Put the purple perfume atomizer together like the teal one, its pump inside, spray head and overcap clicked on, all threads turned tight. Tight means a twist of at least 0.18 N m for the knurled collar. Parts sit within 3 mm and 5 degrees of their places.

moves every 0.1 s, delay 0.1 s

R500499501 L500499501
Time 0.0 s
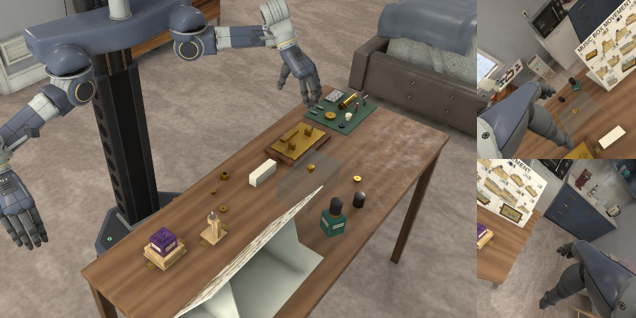C541 R382702426500600501565500424096t515488623i521606624m504606625r487607622l472604602e332703489 L540684534500600500435500576096t515512623i521394624m504394625r487393622l472396602e533678618

R500497501 L500498501
R500493501e501494499 L499494502e500494499
R500487502e500487500 L499487502e500488500
R500481502e500482500 L500481502e500482499
R499476501e501478498 L500477501e500479498
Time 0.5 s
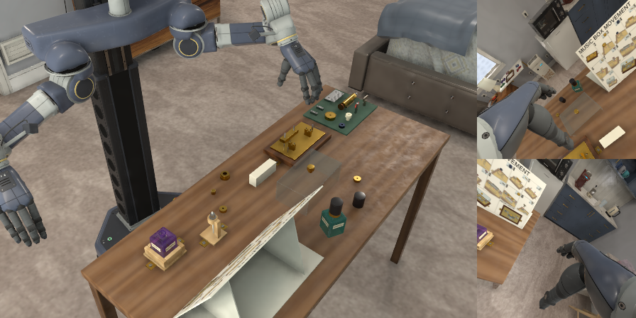C541 R383697426500600501565500424096t515488623i521606624m504606625r487607622l472604602e332700489 L540680534500600500435500576096t515512623i521394624m504394625r487393622l472396602e533675618

R500476501e502478498 L500477501e500479498
R500478501e501479499 L500478501e500479499
R500479501e501480500 L500479501e500480499
R499478502e501479499 L499478502e500479499
R500479502e501480500 L499479502e500480500
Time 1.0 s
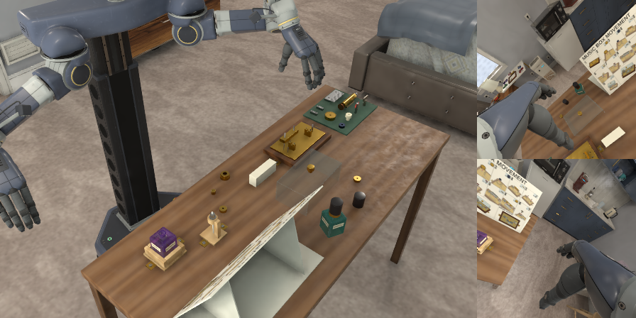C541 R382684425500600501565500424096t515488623i521606624m504606625r487607622l472604602e332686488 L540666534500600500435500576096t515512623i521394624m504394625r487393622l472396602e533660617

R500478501e500479500 L500479502e500479499
R500478501e500479499 L500479501e500479499
R499482501e501483500 L500482501e500482499
R500482502e501482500 L500481501e500482499
R500479502e501479500 L499479501e500480499
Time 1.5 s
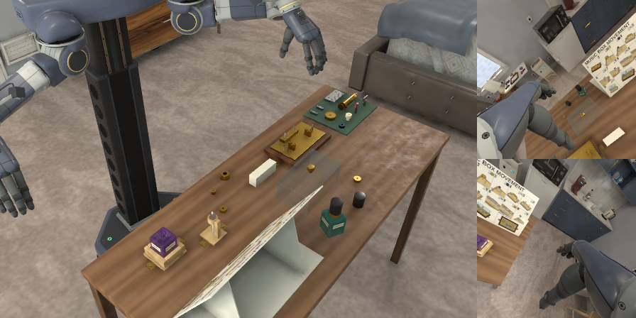C541 R383673425500600501565500424096t515488623i521606624m504606625r487607622l472604602e332675489 L540655534500600500435500576096t515512623i521394624m504394625r487393622l472396602e533649617

R499477501e501478499 L499478502e500479499
R499478501e501479499 L500479502e500480500
R500480502e501480499 L500480502e500480500
R500483502e500482500 L500483501e500482500
R500488501e500486502 L500488501e500486501
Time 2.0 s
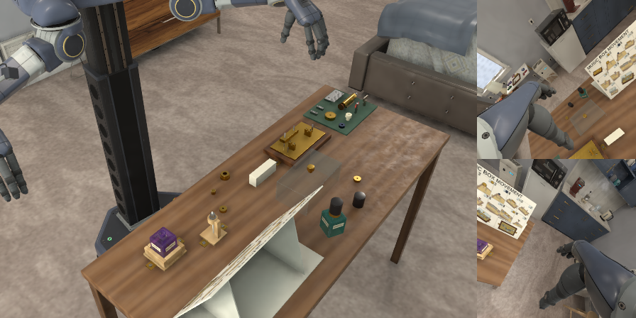C541 R382662426500600501565500424096t515488623i521606624m504606625r487607622l472604602e332664489 L540644534500600500435500576096t515512623i521394624m504394625r487393622l472396602e533638618

R500494501 L500494502
hold
hold
hold
L499499501
hold
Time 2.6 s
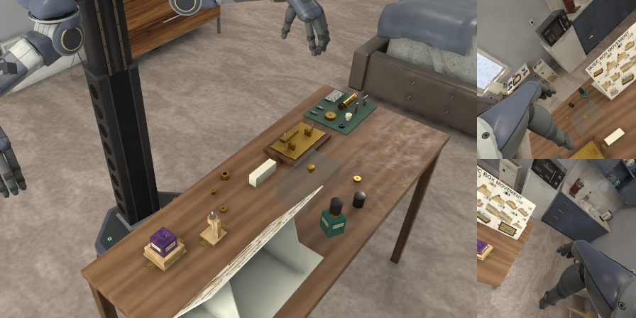C541 R383661425500600501565500424096t515488623i521606624m504606625r487607622l472604602e332662489 L540643534500600500435500576096t515512623i521394624m504394625r487393622l472396602e533637618

hold
Ri501500500m501500500r500484501l500495502
Ri502500500r500456492l502471507
Rm502500500r502437465l506442492
Ri502500500r503451448l507441464
Rr502477456l505465455
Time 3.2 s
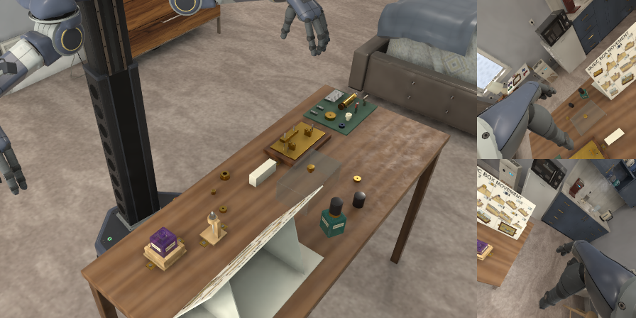C541 R383661425500600501565500424096t515488623i523605624m505606625r488550602l475559604e332662489 L540643534500600500435500576096t515512623i521394624m504394625r487393622l472396602e533637618

Rr501496479l501492465
Rl500500488
Rt500502501i500496501m500498500r500501496l501501494
R504502504t500510501i500486501m500489500
R510506507500499500500t500511501i500486501m500488500
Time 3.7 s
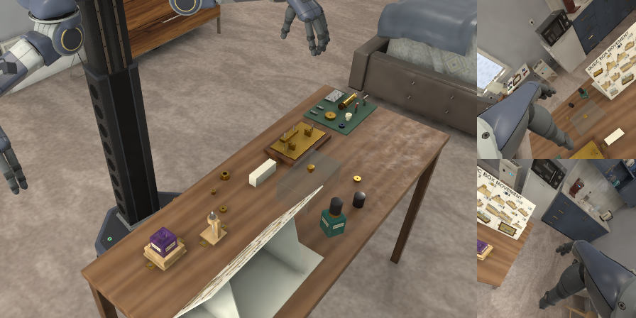C541 R383661426500600501565500424096t515489623i524603625m506605625r490540568l479539561e332662489 L540643534500600500435500576096t515512623i521394624m504394625r487393622l472396602e533637618

R520512511500498500500t500513501i500489500m500488500
R529519516500498500500t500512500i500490500m500488500
R535523519500497500500t500513500i500489500m500488500
R538525521500497500500t500512500i500489500m500488500e510518501
R539525521499497500500t500512500i500489500m500488500e510517501
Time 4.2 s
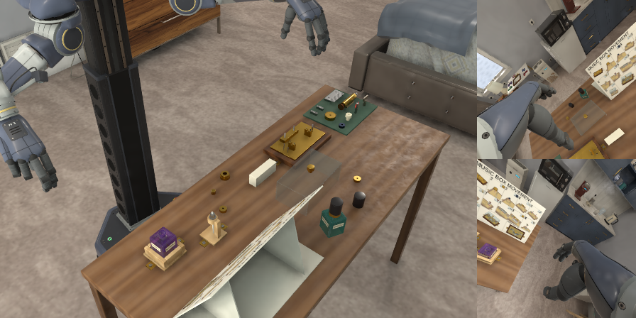C541 R397670433500600501568501427060t515509624i524582626m506585625r490540566l479540559e335669489 L540643534500600500435500576096t515512623i521394624m504394625r487393622l472396602e533637618

R538525521499496500500t500510500i500488500m500488500
R538526521500496499500t500509500i500494500m500489500
R538526521500497499500t500508500i500494500m500495500
R538525521500497500500t500503500m500496500
R538525521500497500500t500503500e517512498
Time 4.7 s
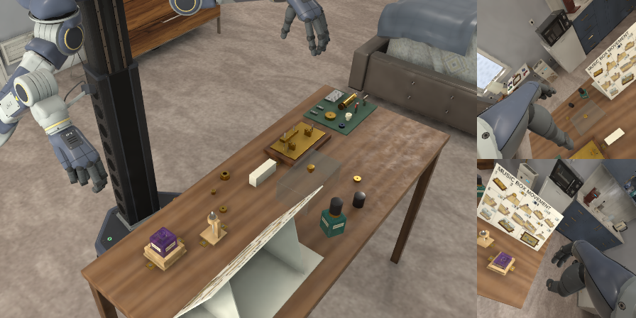C541 R419685444500600500573500431032t515523625i524570626m506570625r490540566l479540559e343679490 L540643534500600500435500576096t515512623i521394624m504394625r487393622l472396602e533637618

R538526521500497500500t500503499i500497499m500496499r500500499e517511498
R538526521500496500500t500502500i500500499m500499500e519512498
R538525521500496500500i500501500e521512499
R538525520500497499500e522511499
R538526520500497499500e522510499
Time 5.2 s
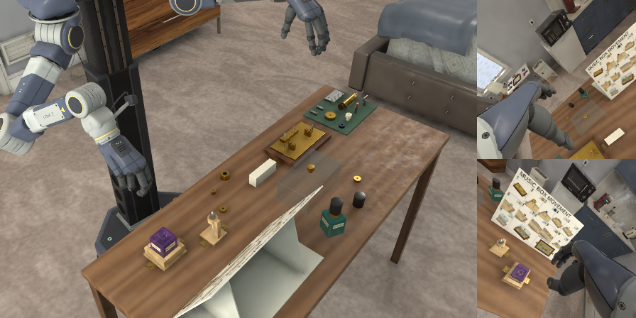C541 R440700455500600500577501436027t515525624i524568625m506568625r490540566l479540559e353686489 L541643534500600500435500576096t515512623i521394624m504394625r487393622l472396602e533636618

R538526521499497500500e524509499
R538526521499497500500e525508499
R538526520500496499500
R538525520500496499500
R537525520499497500500
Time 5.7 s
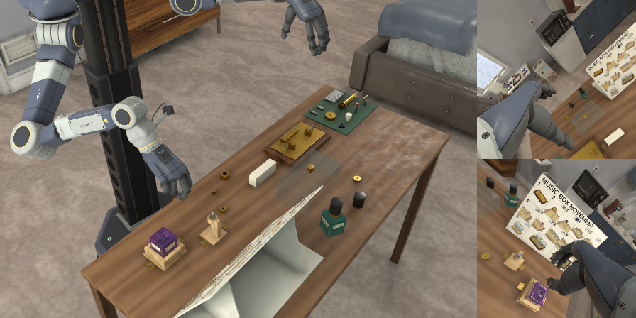C541 R464716467500600500581500442028t515526625i524569626m506568625r490540566l479540559e369692489 L541643534500600500435500576096t515512623i521394624m504394625r487393622l472396602e533637618

R535526519499497500500
R532526518500497499500e523503502
R525524514500498499500
R517521510500498499500
R510515507
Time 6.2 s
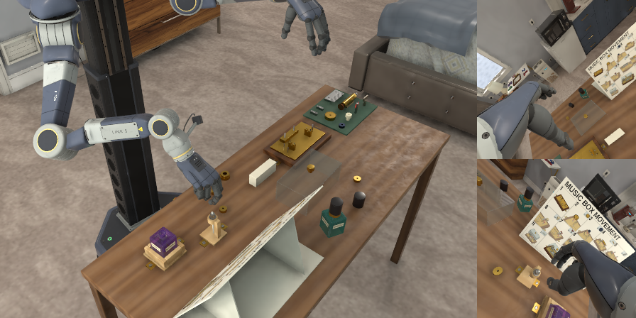C541 R480730476499600500584500446028t515526625i524569626m506568625r490540566l479540559e381694490 L541643534500600500435500576096t515512623i521394624m504394625r487393622l472396602e533637618

R503510503
R500505501
hold
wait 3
R498499500
hold
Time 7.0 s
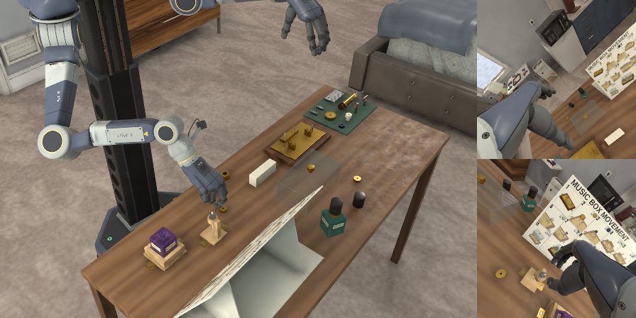C541 R482733476500600500584500446028t515526625i524569626m506568625r490540566l479540559e381695491 L541643534500600500435500576096t515512623i521394624m504394625r487393622l472396602e533637618

R498499501
hold
hold
R499506500
R500513500
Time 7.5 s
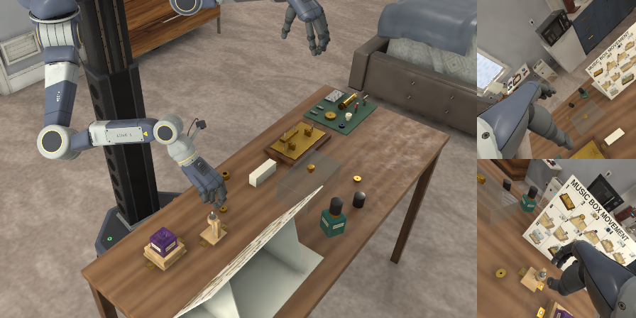C541 R481733476500600500584500446028t515526625i524569626m506568625r490540566l479540559e381695491 L541643534500600500435500576096t515512623i521394624m504394625r487393622l472396602e533637618

R500519500
R499523501
R499521501e499504504
R499516500
R499510500
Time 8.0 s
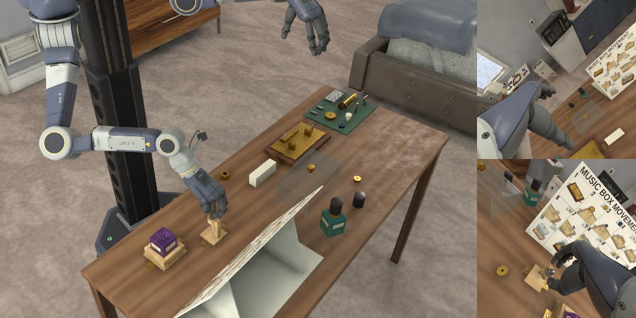C541 R482745476500600500584500446028t515526625i524569626m506568625r490540566l479540559e380698495 L541643534500600500435500576096t515512623i521394624m504394625r487393622l472396602e533637618

R499506501
R499503500
hold
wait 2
R499499501t500505500i500494500m500495500
hold
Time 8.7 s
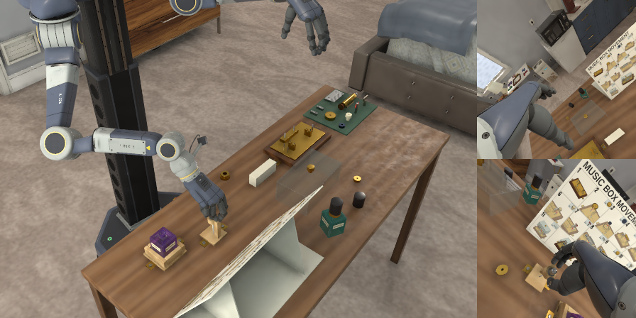C541 R482747476500600500584500446027t515526625i524569626m506568625r490540566l479540559e380699495 L541643534500600500435500576096t515512623i521394624m504394625r487393622l472396602e533637618

R499499501t500505500i500494500m500495500
Rt500505500i500494500m500495500
Rt500505500i500494500m500495500
Rt500505500i500494500m500495500
Rt500505500i500494500m500495500
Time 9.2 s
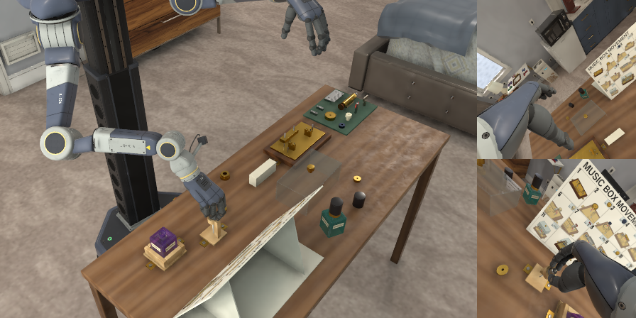C541 R482747476500600500584500446012t515533625i524559626m506560626r490540566l479540559e380699495 L541643534500600500435500576096t515512623i521394624m504394625r487393622l472396602e533637618

Rt500501500i500494500m500497500
Rt500502499i499498499m500498499
Rt500508497i499497498m500497498
Rt501513496i498496498m500495497r500500497l500500497
Rt501515495i499494498m500494497
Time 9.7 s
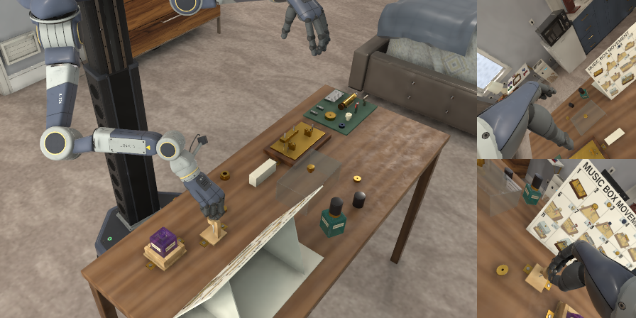C541 R482746476500600500584500446007t515534625i524555626m506557626r490540566l479540559e380699495 L541643534500600500435500576096t515512623i521394624m504394625r487393622l472396602e533637618

Rr500500497
Rt501513496i499493497r500500497l501500498
Rm500493497l501501498
Rr500500497l501501498
Ri498494498r500500497l500500498
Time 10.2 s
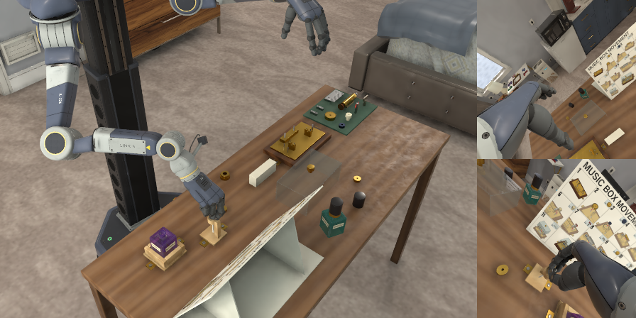C541 R482747476500600500584500446005t516536624i524555625m506557625r490540561l479540555e380699495 L541643534500600500435500576096t515512623i521394624m504394625r487393622l472396602e533637618

hold
Rr500501497l500500498
R499496501
R499490501
R499480501r500501499l500501499
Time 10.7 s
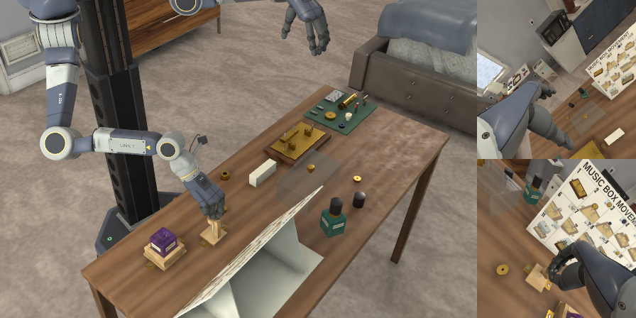C541 R482745476500600500584500446005t516536624i524555626m507557625r490541557l479540552e380699495 L541643534500600500435500576096t515512623i521394624m504394625r487393622l472396602e533637618

R498467501
R497458500500502500500e504486486
R494455498500505500500r499501499l500501499e505484485
R485463493500508500500
R470477485500509501500
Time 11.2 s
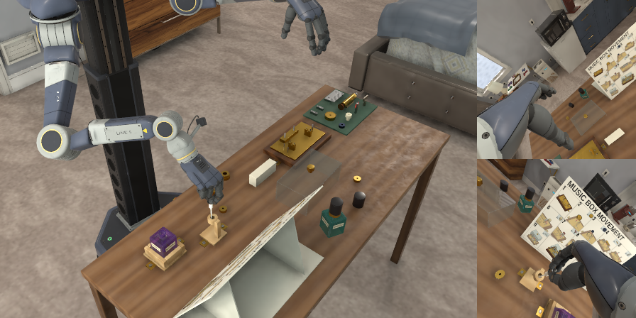C541 R480726476501600500581499442005t516536624i524555626m507557625r490542556l478542551e380693489 L541643534500600500435500576096t515512623i521394624m504394625r487393622l472396602e533636618

R460488480500508501500
R456492478500508500500e469504506
R457494479500508500500e471503507
R461496481500508500500e475504509
R467498484500507501500e480503508
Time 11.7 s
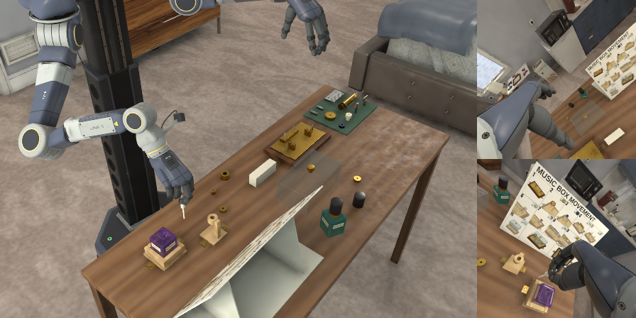C541 R459720465500600500571499429005t516536624i524555626m507557625r490542556l478542551e365696494 L540643534500600500435500576096t515512623i521394624m504394625r487393622l472396602e533637618

R473500487500505501500
R481502491500503500500
R490504495500502500500
R496503498
R498501500
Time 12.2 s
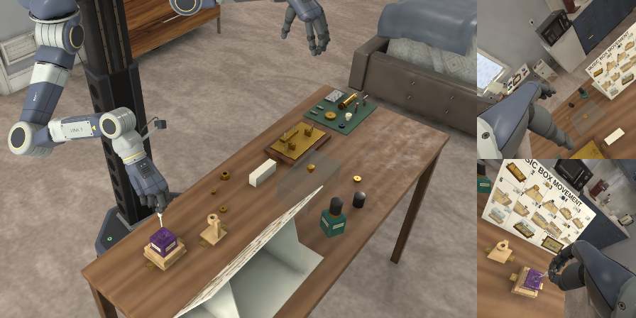C541 R448721459500600500565500424005t516536624i524555626m507557625r490542556l478542551e359698497 L541643534500600500435500576096t515512623i521394624m504394625r487393622l472396602e533637618

R499500501500501500500
R499500501
hold
hold
R499502500502500500500
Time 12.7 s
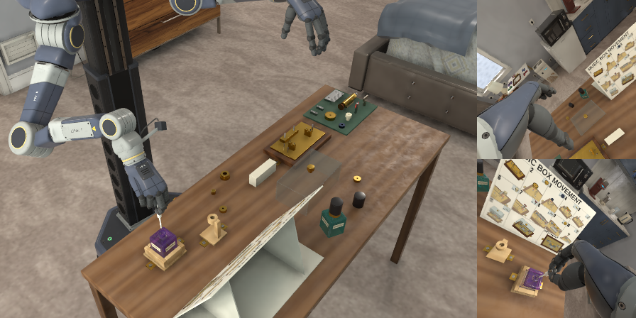C541 R448721459500600500565500424005t516536624i524555626m507557625r490542556l478542551e359698497 L541643534500600500435500576096t515512623i521394624m504394625r487393622l472396602e533637618

R499506500503500499500
R500510500504500499500
R499514501504500499500
R499516501
R499517501
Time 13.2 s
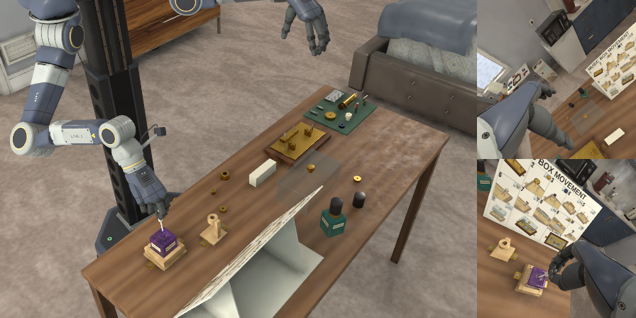C541 R448727459501600506565504424005t516536624i524555626m507557625r490542556l478542551e359699499 L541643534500600500435500576096t515512623i521394624m504394625r487393622l472396602e533637618

R499519502
R499524502e499504505
R499529503e499505506
R498534504e500508510
R498540505
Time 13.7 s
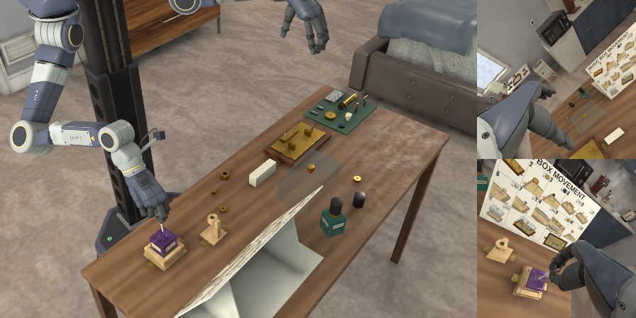C541 R448728457504600502564499424004t515538623i524555625m506558623r490542556l478542551e358700501 L540643535500600500435500576096t515512623i521394624m504394625r487393622l472396602e533637618

R500502497500500500500 L501501496
R501501498
hold
hold
hold
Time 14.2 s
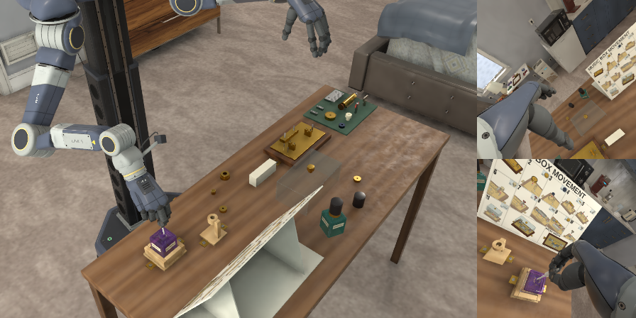C541 R449730456504600503564500424004t516537624i524555626m506558625r490542556l478542551e359701501 L541644533500600500435499576096t515512623i521394624m504394625r487393622l472396602e533637618

R498497503 L497498504
R498499503498500500500
R499499503496500500500
R499499504495500500500
R498499506493500500500
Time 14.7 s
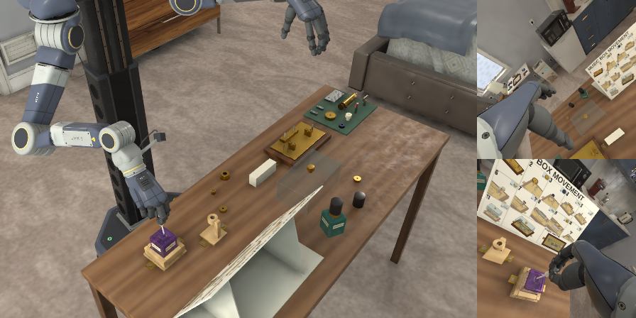C541 R449729457504600498564496424004t516537624i524555626m506558625r490542556l478542551e358702503 L541643534500600500435500576096t515512623i521394624m504394625r487393622l472396602e533637618

R497499507492500499500
R498499508492500499500e496505511
R498501507493500500500e497503509
R498503504494500500500
R499504503
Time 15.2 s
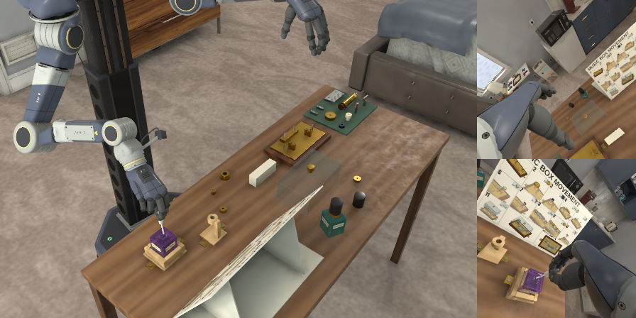C541 R448729460505598483564484425004t516537624i524555626m506558625r490542556l478542551e356705511 L541643534500600500435500576096t515512623i521394624m504394625r487393622l472396602e533637618

R499505502499500500500t499512496i499495498m499493497r500501500
R499506501
R499506500
R499505500t500513495m500493497
R499505501
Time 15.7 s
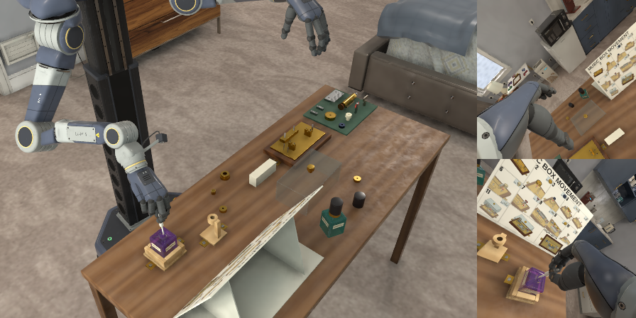C541 R448732460505598483564484425004t515537624i524555625m505558625r490543556l478542551e356706512 L541643534500600500435500576096t515512623i521394624m504394625r487393622l472396602e533637618

R499504501
R499504501
hold
hold
hold
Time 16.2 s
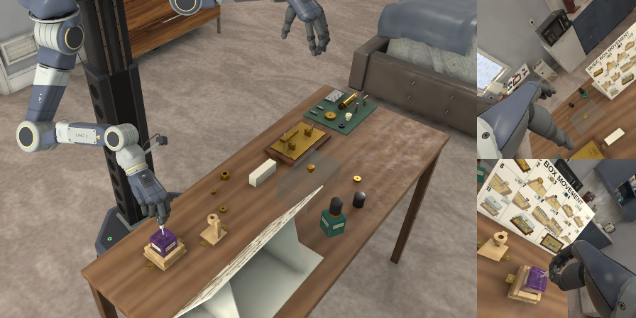C541 R448734460505598482564484425004t516537624i525555625m506558625r490543556l478542551e356707514 L541643534500600500435500576096t515512623i521394624m504394625r487393622l472396602e533637618

R499500500
R500501500499500501500t499512496
R500503501498500502500
R500504502498500502500
R500505501499500502500
R500505500499500502500
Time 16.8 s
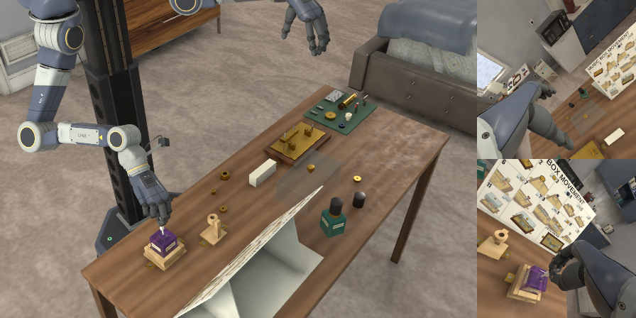C541 R448736460502598480565484426004t515537624i525555625m506558625r490543556l478542551e356707514 L541643534500600500435500576096t515512623i521394624m504394625r487393622l472396602e533637618

R499505500
R499505501
R499505501
R499505501
R499505501
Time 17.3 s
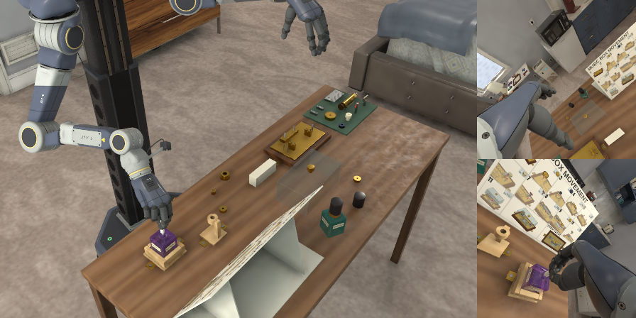C541 R448739460501598480565484426004t515537624i525555625m506558625r490543556l478542551e357708515 L541643534500600500435500576096t515512623i521394624m504394625r487393622l472396602e533637618

R499506500
R499506501
R499505501
R499505501
R499505501
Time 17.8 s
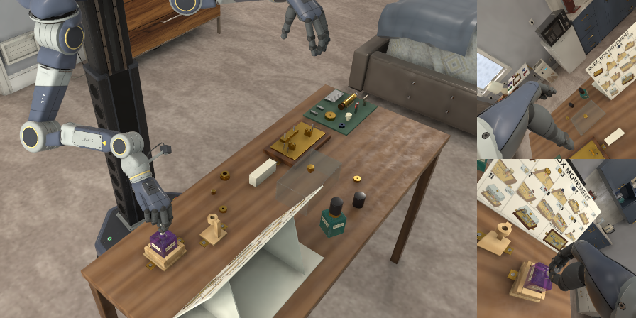C541 R448742460501598480565484426004t515537624i525555625m506558625r490543556l478542551e357709517 L541643534500600500435500576096t515512623i521394624m504394625r487393622l472396602e533637618

R499504501
R499503501i498496499m500492496
R499502501
R499501501
hold
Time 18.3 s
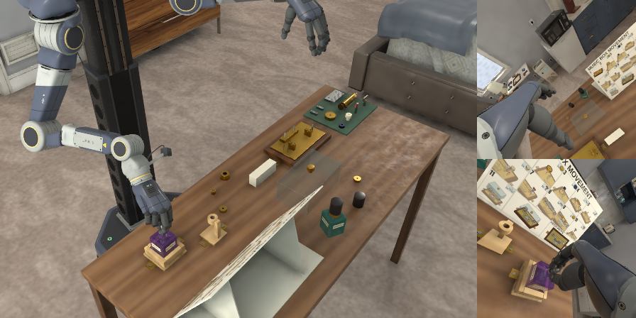C541 R448744460501598480565484426004t515537624i524555626m506558625r490543556l478542551e357709517 L541643534500600500435500576096t515512623i521394624m504394625r487393622l472396602e533637618

hold
Rt499508497i499497499m500495498
Rt500502500i500499500m500499500
Rt500499500i500501500m500501500
Rt500498500i500503500m500502500
Rt500497500i500504500m500504500
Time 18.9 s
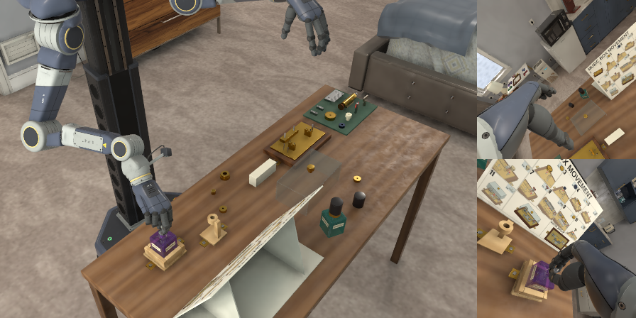C541 R448744460501598480565484426007t515536624i524556626m506559625r490543556l478542551e357709517 L541643534500600500435500576096t515512623i521394624m504394625r487393622l472396602e533637618

R499499500t500495500i500507500m500506500r500500501l500500501
Rt500495500i500508499m500506500r500500503l500498504
Ri500505499m500502500r500499503l500499503
R499499501r500498507l500499504
Rm501499500r500499504
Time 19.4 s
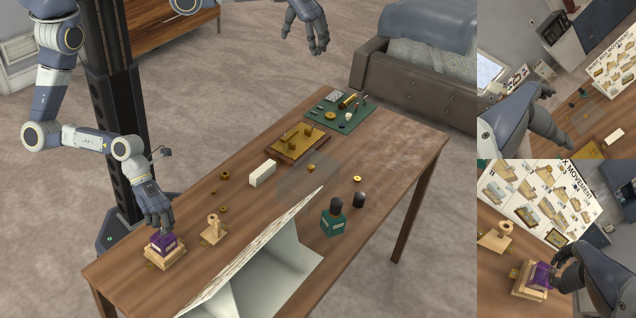C541 R448744460501598480565484426020t515530624i524565625m506565625r490542560l478541554e357709517 L541643534500600500435500576096t515512623i521394624m504394625r487393622l472396602e533637618

Rr500500504l501498504
Ri500499500r500500502l501498503
Rr500500502l501499503
Rr500500502
Rr500500502
R499497500r500499501 L499500503
R499491501e500496492 L499502510500498500500
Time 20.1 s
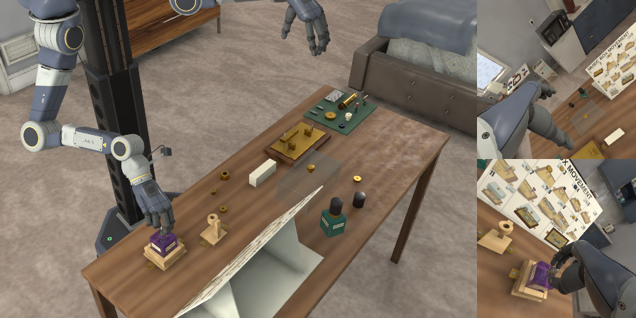C541 R448744460501598480565484426019t515530624i524564625m507564625r490541565l479539559e357709517 L541643534500600500435500576096t515512623i521394624m504394625r487393622l472396602e533637618

R500481503500499501500t500493500i500506500m500506500 L499504520500496500500
R502470507501496501500t500485500i500515500m500515500 L500507534500494500500
R507468516502492501500 L500509545500492500500e492504543
R515485531502489502500 L500511551500490500500e487501551
R521503543502488502500t500496500 L500512553500490500500e483505550
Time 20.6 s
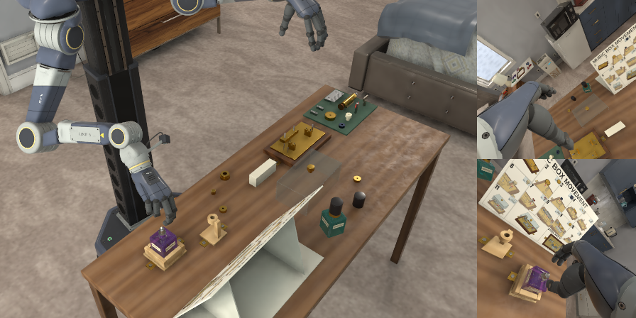C541 R451732465501598481571486431046t515517624i524577625m507578625r490540566l479539559e358706510 L541647551500600500427500568096t515512623i521394624m504394625r487393622l472396602e529640637

R523511547502488502500 L501512553500491500500e478505549
R523512546503488502500 L501512552500491501500e475507548
R523512546503487502500 L500512552500490501500
R523512546503487501500 L500511551501490500500
R523512546503488501500e517502499 L500512551501490500500
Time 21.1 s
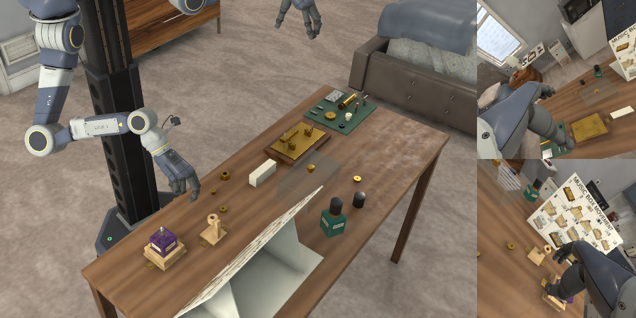C541 R462737488500599486585492448050t515514624i524579625m507579625r490540566l479539559e363708511 L542654577500600499417500555096t515512623i521394624m504394625r487393622l472396602e518645658

R523512546503488501500e520501497 L500512552501490500500
R522511546504488501500e522501498 L500511553501490500500e466527524
R522511546504488501500e523501499 L500511552500490500500
R523511546504488501500e525500498 L500511549500491500500e468528514
R523512545504488500500e527499497 L500510545501492500500e479535501
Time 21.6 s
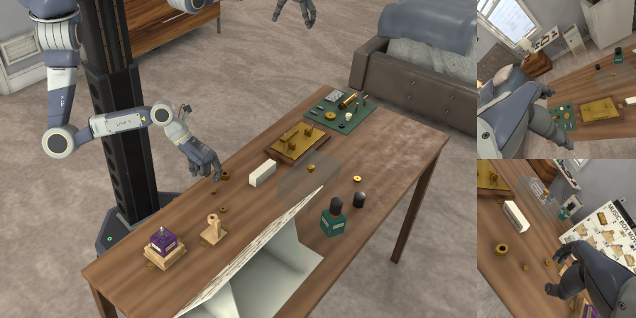C541 R476744514500600492595497469050t515514624i524579625m507579625r490540566l479539559e375709510 L543661606500600499407500538096t515512623i521394624m504394625r487393622l472396602e499659674

R522513542503488500500e526498498 L500509537501493500500e491537491
R519514538503489500500e525497499 L499507528501494500500e496529489
R515514531503491500500e520497500 L499504518501496500500e498517492
R510513522503494500500e514498501 L498501510e499509495
R505511512502496499500e506499501 L498500505500499500500
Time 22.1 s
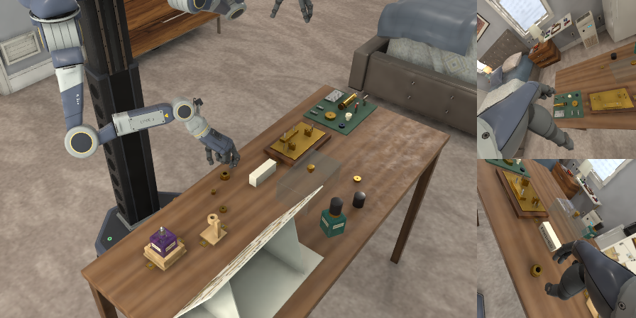C541 R487752536499600498599501489050t515514624i524579625m507579625r490540566l479539559e389707509 L543665624500600500404500526096t515512623i521394624m504394625r487393622l472396602e492675671

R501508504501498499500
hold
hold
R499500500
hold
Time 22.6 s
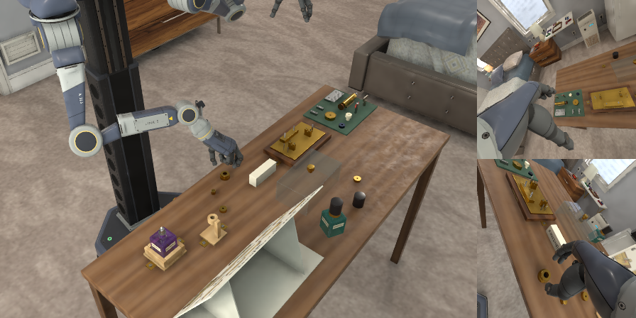C541 R489755540499600500600501493050t515514624i524579625m507579625r490540566l479539559e391707509 L543666626500600500403500525096t515512623i521394624m504394625r487393622l472396602e492676671

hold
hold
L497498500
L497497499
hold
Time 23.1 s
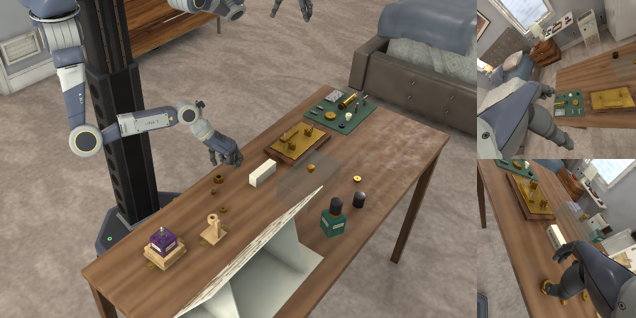C541 R489756540499600500600500493050t515514624i524579625m507579625r490540566l479539559e391707509 L543665625500600500403500525096t515512623i521394624m504394625r487393622l472396602e492676671

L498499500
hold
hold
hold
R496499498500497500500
